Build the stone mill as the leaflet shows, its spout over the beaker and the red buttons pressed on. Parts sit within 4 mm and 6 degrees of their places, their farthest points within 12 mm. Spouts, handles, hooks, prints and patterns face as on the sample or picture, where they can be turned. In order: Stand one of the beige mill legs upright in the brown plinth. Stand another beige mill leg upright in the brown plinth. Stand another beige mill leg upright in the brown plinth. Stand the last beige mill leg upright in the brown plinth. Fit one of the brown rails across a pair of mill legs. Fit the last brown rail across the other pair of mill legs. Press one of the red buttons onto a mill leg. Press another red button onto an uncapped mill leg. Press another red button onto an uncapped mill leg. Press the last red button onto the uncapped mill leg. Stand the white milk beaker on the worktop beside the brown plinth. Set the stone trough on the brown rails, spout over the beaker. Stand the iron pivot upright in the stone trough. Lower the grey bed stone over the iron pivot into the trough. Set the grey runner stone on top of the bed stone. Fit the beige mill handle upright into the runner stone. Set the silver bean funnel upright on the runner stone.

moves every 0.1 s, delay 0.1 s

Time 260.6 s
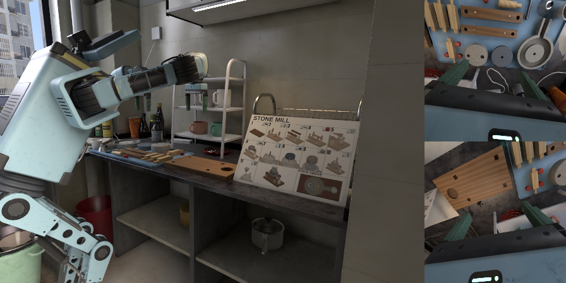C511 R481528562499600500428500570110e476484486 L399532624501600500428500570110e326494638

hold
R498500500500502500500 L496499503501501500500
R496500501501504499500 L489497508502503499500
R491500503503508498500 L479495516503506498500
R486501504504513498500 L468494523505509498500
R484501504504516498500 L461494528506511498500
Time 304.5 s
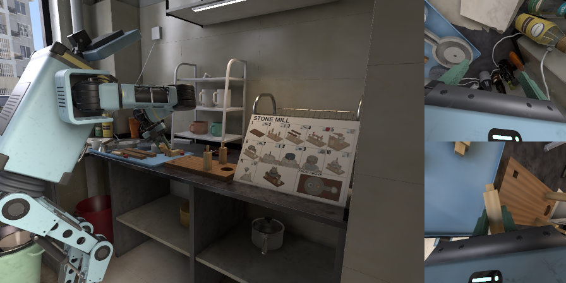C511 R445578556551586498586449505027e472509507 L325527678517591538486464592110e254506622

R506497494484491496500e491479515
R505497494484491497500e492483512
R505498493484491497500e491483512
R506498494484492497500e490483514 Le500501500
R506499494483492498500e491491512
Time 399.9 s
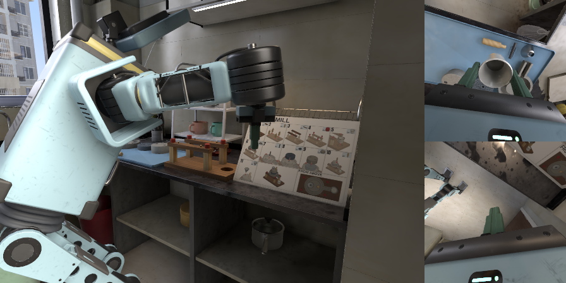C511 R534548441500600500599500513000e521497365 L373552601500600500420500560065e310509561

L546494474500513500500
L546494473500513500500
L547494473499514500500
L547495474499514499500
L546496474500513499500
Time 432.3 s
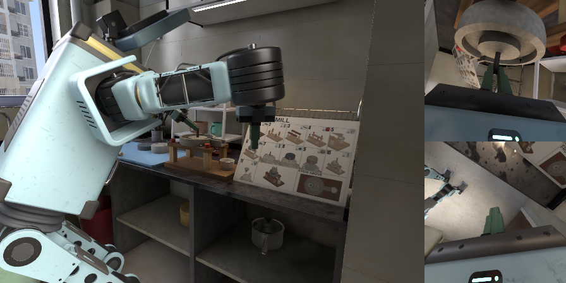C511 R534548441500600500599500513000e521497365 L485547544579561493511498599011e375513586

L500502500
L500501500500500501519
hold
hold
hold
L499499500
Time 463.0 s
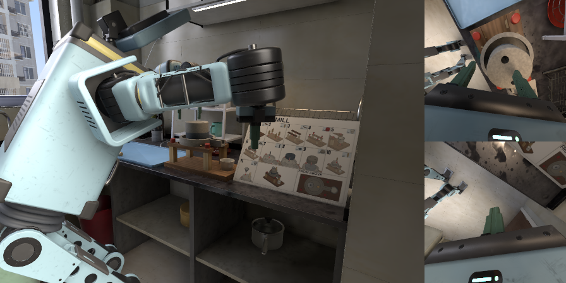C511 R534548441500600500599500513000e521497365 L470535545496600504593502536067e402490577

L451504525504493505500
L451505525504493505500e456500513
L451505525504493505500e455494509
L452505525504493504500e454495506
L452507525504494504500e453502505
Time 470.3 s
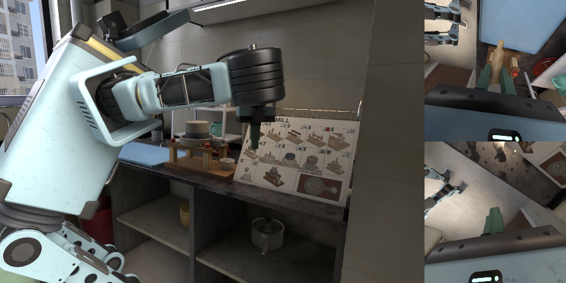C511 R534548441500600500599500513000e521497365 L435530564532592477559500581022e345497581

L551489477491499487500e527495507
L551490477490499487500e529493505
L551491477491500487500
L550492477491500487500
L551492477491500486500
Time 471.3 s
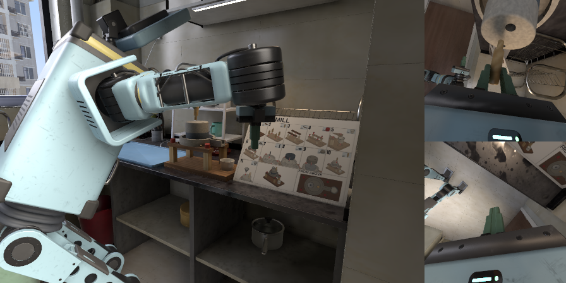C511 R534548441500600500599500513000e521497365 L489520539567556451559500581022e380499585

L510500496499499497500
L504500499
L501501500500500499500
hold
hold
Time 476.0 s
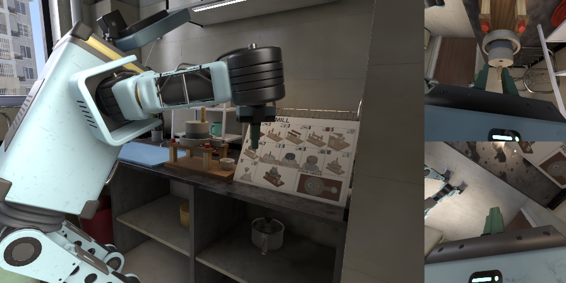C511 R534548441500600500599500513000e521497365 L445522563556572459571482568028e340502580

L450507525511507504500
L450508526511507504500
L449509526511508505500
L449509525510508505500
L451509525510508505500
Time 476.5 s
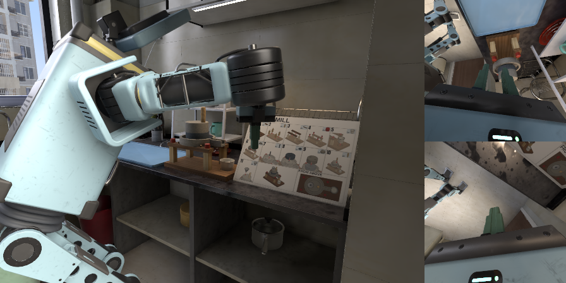C511 R534548441500600500599500513000e521497365 L417527577546583468581476553028e323506572

L450511526510508505500
L450512526509508505500
L450512525509508506500e481506485
L451513525509508506500e483508486
L452515525509508505500e484506485
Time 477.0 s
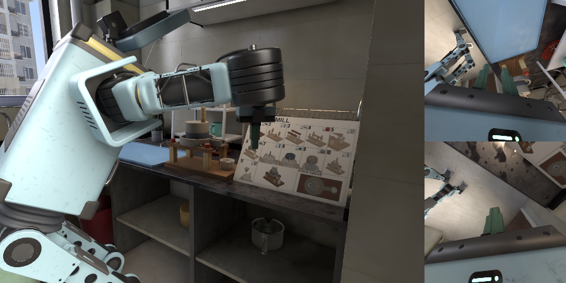C511 R534548441500600500599500513000e521498365 L389533591533592477591476535028e312509563

L452516524508509506500e485504485
L452517524508509506500e486504487
L453519525508509506500e488504487
L454522524508509506500e489503488
L455526523508509507500e490502488
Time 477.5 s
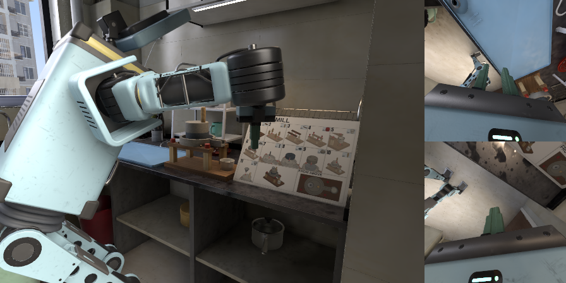C511 R534548441500600500599500513000e521497365 L362543604520597487597483516028e305511555

L457529521508509507500e490502488
L460532520507509507500e491503490
L465537518507509507500
L471541516507509507500
L479539511506508506500
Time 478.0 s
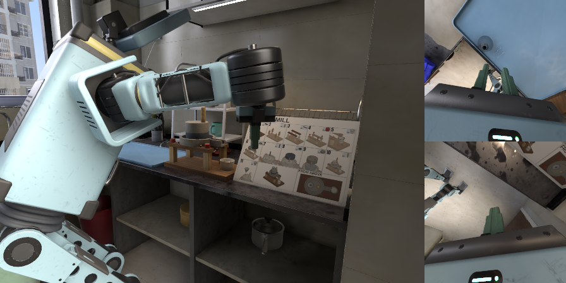C511 R534548441500600500599500513000e521497365 L341563614505600498600495497028e301512549

L486534507505507505500
L492522504503504503500e499503500
L497511502501502501500
hold
L500501500
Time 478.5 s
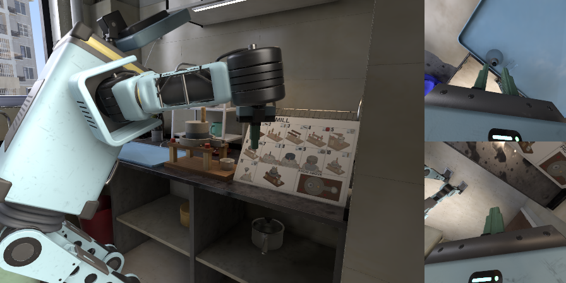C511 R534548441500600500599500513000e521497365 L337574616500600502599500490028e300512549

hold
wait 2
L500504499
L499509498499500500500
L498515499
L499518499499500500500
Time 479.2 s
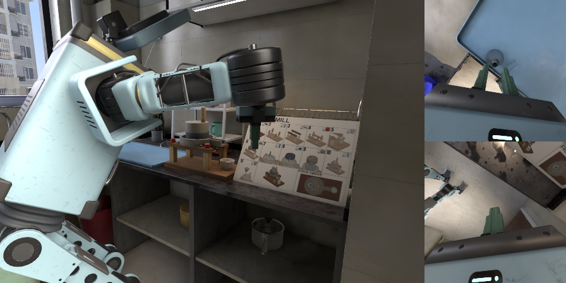C511 R534548441500600500599500513000e521497365 L337577616500600501599500490028e300512549

L500518499
L500515500
L500511500
L500506500
hold
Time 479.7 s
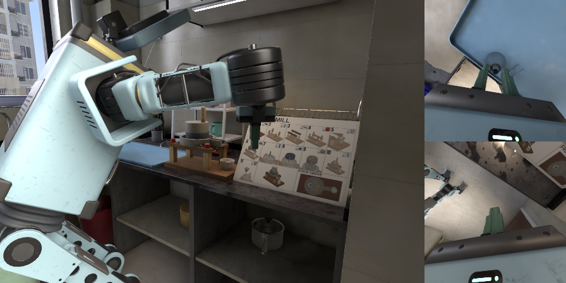C511 R534548441500600500599500513000e521497365 L337585616500600500599500490028e301512550

hold
L500500500500500500472
hold
hold
hold
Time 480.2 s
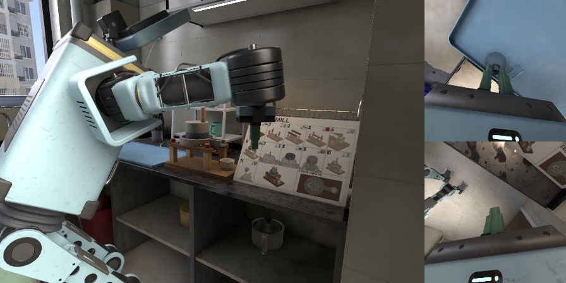C511 R534548441500600500599500513000e521497365 L337585616500600500599500490014e301512550

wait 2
R499493501502502500500 L500495500
R498485503505504501500 L500489500e499502498
R497475506508507502500 L501480500499500500500e499503499
R496467510511510503540 L502470499498501499500
R493463516513512504540 L506461497496503496500
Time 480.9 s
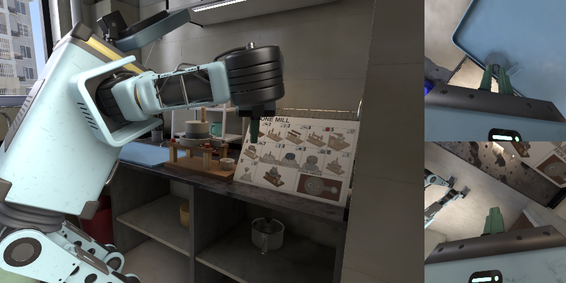C511 R533539443498600509600501504000e520496362 L337578616500600500599500489014e301513549

R490463520513512505540 L510455494493504494500
R488465524513512506540 L518455492490505493500
R487467528513512506538 L526457489489506491500e510500514
R485470531513512506500 L533460486489507490500e511502515
R483472533513511507500 L537464484489507489500
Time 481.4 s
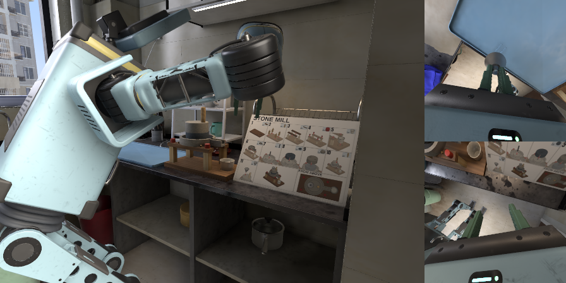C511 R527520456494594534598513482073e520492365 L347554611513598484597484482014e304512554

R481475535513511508500e502488509 L541469483489506489500
R482479536513511509500 L544473482489506489500
R481481537513510509500 L546475481490506488500
R480483538513510509500 L546478481490506488500
R479485539513510510500 L548480480490506488500
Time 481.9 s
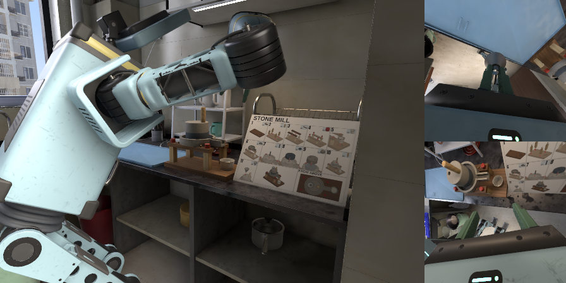C511 R516507476489581557588534468075e522487372 L371538601530588463588459476014e312509563

R480487540513509511500 L548482480490505487500
R480489540513509511500e504493517 L549484480490505487500
R479491540513509511500e504493518 L549485480491504487500
R478492540513508512500e505495521 L549486480491504487500
R479494540513507513500e504493523 L549487480491504486500
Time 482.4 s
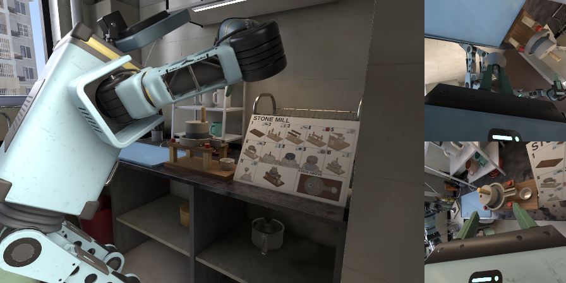C511 R505501498486563577572560464075e525483383 L398528590545570445573435477014e321507570

R480497539512507513500e504495526 L549489481492504486500
R480498539512506513500e504496527 L549489481492503486500
R480500539512506513500 L549490481492503486500
R480500538512505513500 L548491482492503486500
R480503536512504513500e510526536 L547492482492502487500
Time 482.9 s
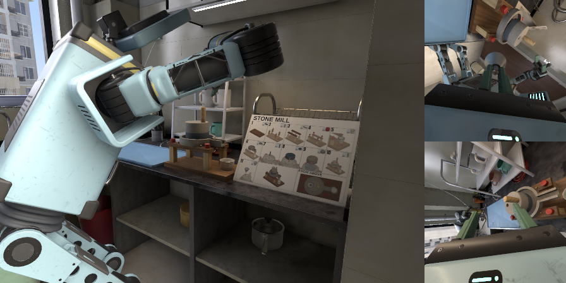C511 R493500520484540590550582472075e527482399 L425522580555547431552416484014e332506577

R483505534511504513500e511542539 L545492483493502487500
R485508532511504514500e508551539 L544493483493501487500e515501506
R485510531511504513500e504556538 L544494483493501487500e527512509
R486515530511503513500e498562536 L544493483493501486500e532525510
R487520528511502514500e491570532 L546494483492501486500e535532508
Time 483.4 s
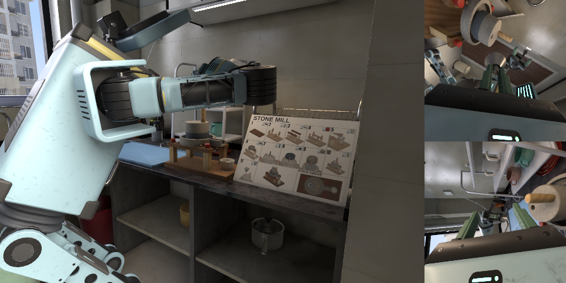C511 R483504538482517597526596488075e530509420 L450518570561523424529404494014e348512583

R490524522511502514500 L544495485493500486500e536532505
R494523515509502511500e481569515 L538496486494500488500e532529501
R496519509507501508500e481554508 L527496489495500492500e525524499
R498511505e486533503 L515498494498500495500e515515499
R499506502501500501500 L507500498e506507499
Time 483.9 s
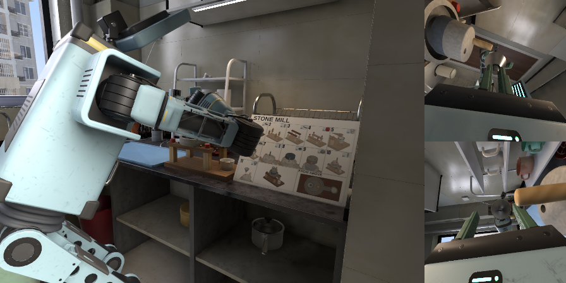C511 R478515547483498598505600503075e522540428 L470515563563501422508400505014e363526584

hold
R499501500 L500500500499500500500
hold
hold
hold
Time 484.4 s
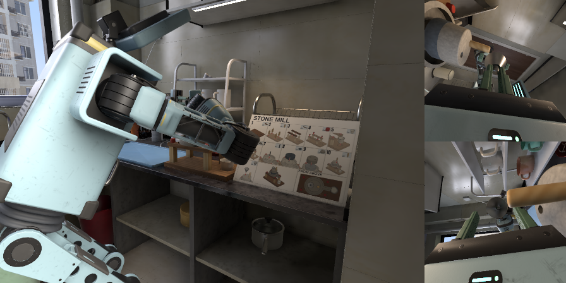C511 R478515548483497598505600504075e521541428 L471515563563500422507400506014e364526584

R499494501 L500493499500500500505
R498487503e498499507 L500484499e503502500
R496479506501500501500e495500513 L500475500e506504499
R495475508e494498518 L500471500e508503500
R495475511e495492520 L500474501e508502500
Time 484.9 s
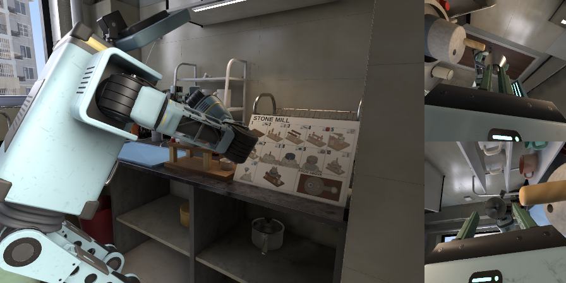C511 R477508550482496598504600505075e520540434 L471507562563500422507400506014e366527584

R496480514 L500481500e507504499
R497487515 L500490500
R497495515
R498498511
R499500506
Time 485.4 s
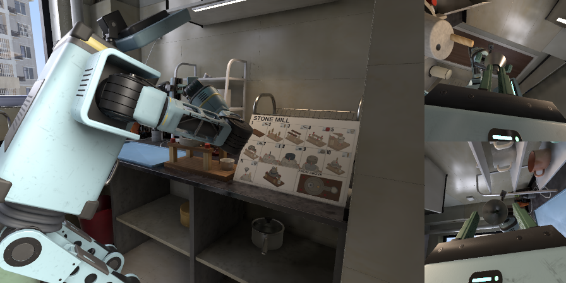C511 R475501557482496598505600504075e517536442 L471500562563500422507400506014e368528584

hold
hold
R501500500500500500495
hold
R500500500500500500495
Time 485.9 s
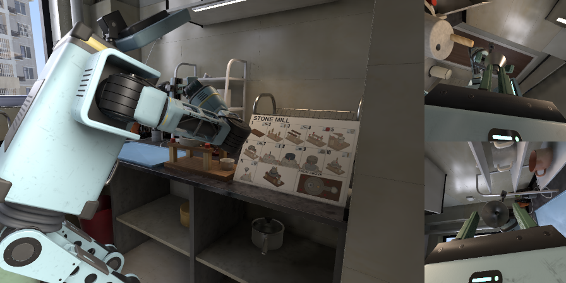C511 R474501558482496598505600505070e517536442 L471500562563500422507400506014e368528584

hold
R500500500500500500495
hold
R500500500500500500495
hold
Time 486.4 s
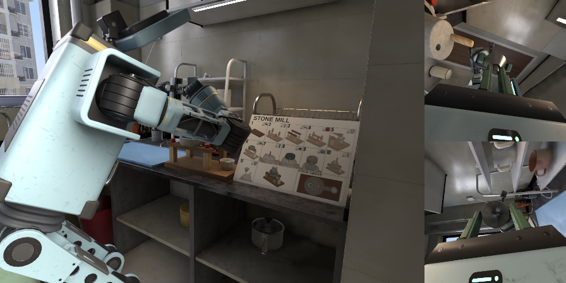C511 R474501558482496598505600505056e517536442 L471500562563500422507400506014e368528584

R500500500500500500495
hold
R500500500500500500495
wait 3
L500500500500500500526
hold
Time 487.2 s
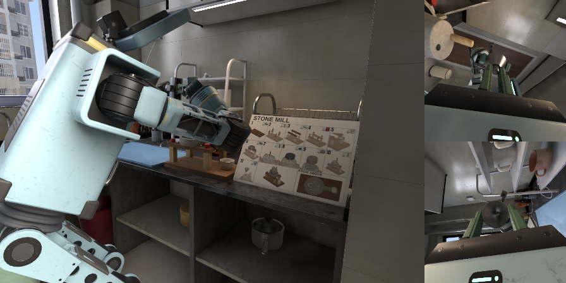C511 R474501558482496598505600505053e517536442 L471500562563500422507400506015e368528584

hold
hold
hold
hold
R500500498 L499500502
R501500494 L497500504
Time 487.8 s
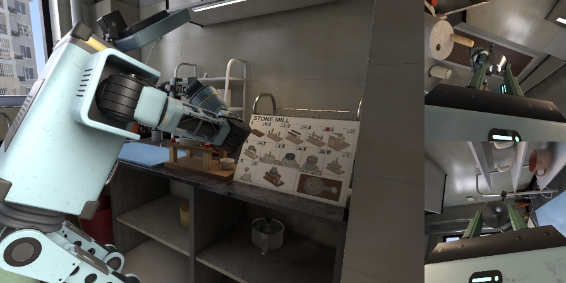C511 R474501558482496598505600505053e517536442 L471500563563500422507400506040e368528584

R501501490498501499500 L493500508e499505499
R500502486496501497500 L490500512e499509498
R498502487494501493500 L488500515e498508498
R497503490491501490500 L486499517e498507498
R495505491489502488500 L486500517e499507498
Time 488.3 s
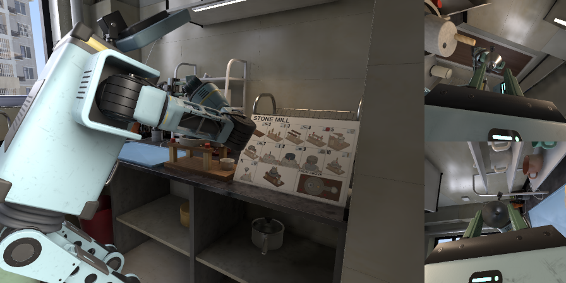C511 R474502552484507599514599495053e521530438 L465500570563500422507400506040e367531583

R494507492487502487500 L487501517e500507498
R495508493487501487500 L489500514e501506498
R495508494487500488500 L492499509e502505498
R495509494487500487500 L496500505e502504499
R496510494486500487500
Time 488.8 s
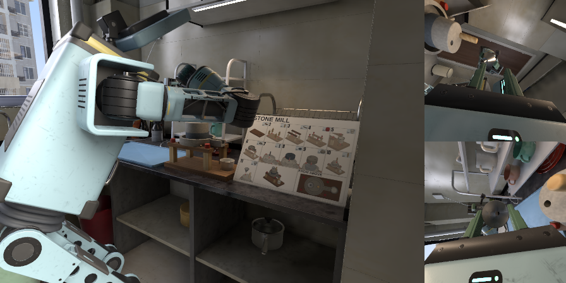C511 R471507548492533594538588472053e524513440 L460500576563500422507400506040e367534582

R496510494486500487500e497470507
R496510494487500488500e495472508
R497511495487499488500e494475508
R498511495486498488500
R498511495486498488500
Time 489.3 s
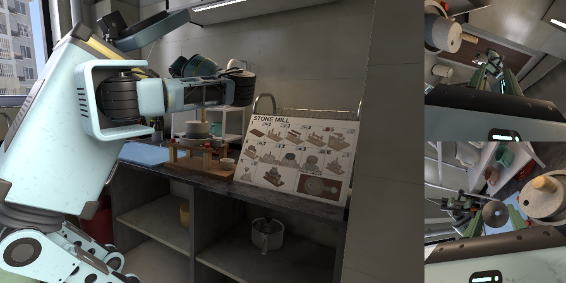C511 R470513544501557582558567453053e521498444 L460500576563500422507400506040e367534582

R499512495486499488500
R499512496486498488500
R499511496485497489500
R500511496485497489500
R500512496485497489500
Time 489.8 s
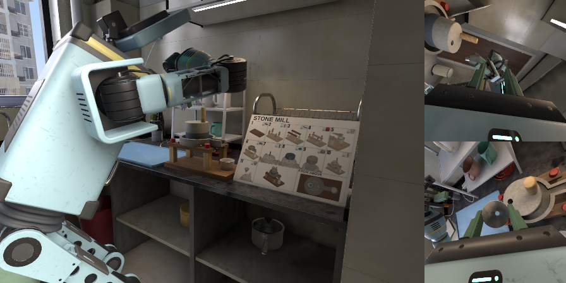C511 R470519542513576564572537441053e515489451 L460500576563500422507400506040e367534582

R500512496485497489500
R500510496486497490500
R501510497487497491500
R501508497488497492500
R500507498490498494500
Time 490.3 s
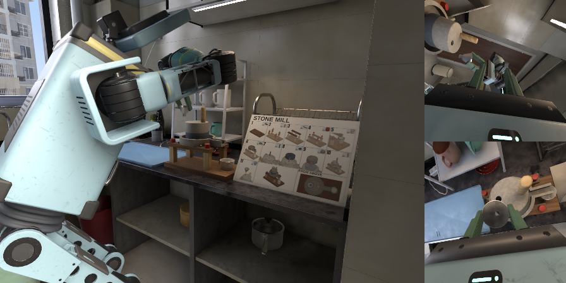C511 R470525540525587543580507440053e507484458 L460500576563500422507400506040e367534582

R500504499494499497500
hold
R501501500500500499500
R500501500
hold
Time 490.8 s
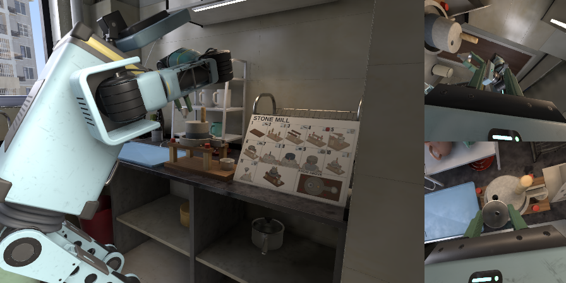C511 R470527540528588539581501441053e506484460 L460500576563500422507400506040e367534582

hold
hold
R504500505
R508501510500499500500
R512503515
R515504518
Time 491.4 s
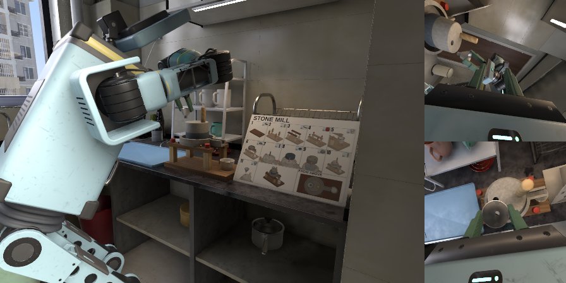C511 R473527543528588539581501442053e505485461 L460500576563500422507400506040e367534582

R512506515500500499500
R507507510
R503508505
R501509501500500500500
R500510500
